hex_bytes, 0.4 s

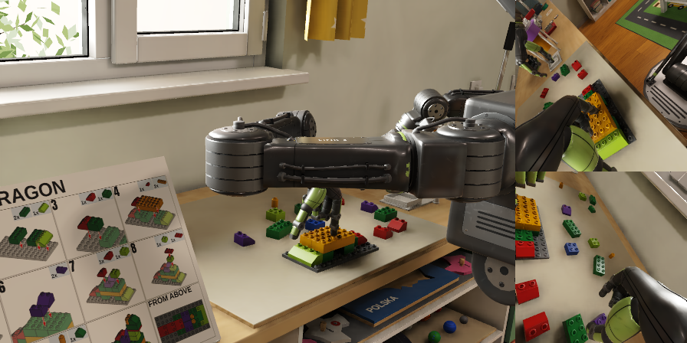R 303 469 1517, 0 100 0, -100 0 9, 29, tips 15 17 124, 15 77 125, 6 44 75, -10 40 66, -21 39 60. L 139 481 1230, -14 98 -10, -72 -17 -67, 72, tips 15 13 123, 14 -105 124, 7 -43 74, -10 -40 66, -21 -39 60. Base. Camera 558, 2 28 96, 100 -6 0

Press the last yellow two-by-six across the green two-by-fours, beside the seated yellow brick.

8068007FD800800800B378008008008008008008008008008008008008008008008038137E68008008004008008008008008008008008008008008008008008008007FF802803
